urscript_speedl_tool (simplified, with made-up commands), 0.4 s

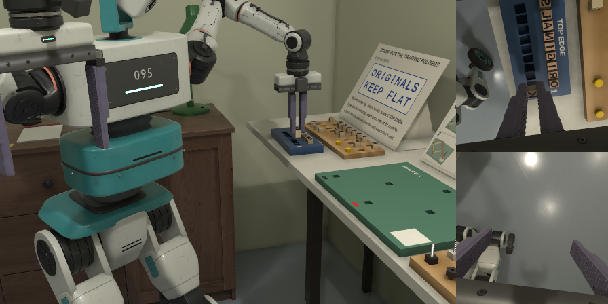R -240 212 633, 0 100 0, -70 0 -71, 128. L 195 427 1422, 0 100 0, 98 -1 19, 16. Base. Camera 500, -1 33 94, 100 3 0

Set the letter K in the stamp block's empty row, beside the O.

right: speedl(in_tool([0.000, 0.000, 0.000, 0.00, 0.00, 0.00]), a=5)
right: rq_move(0)
left: speedl(in_tool([-0.002, 0.000, 0.012, 0.00, 0.00, 0.00]), a=5)
left: rq_move(255)
set_base([0.000, 0.000, 0.000])
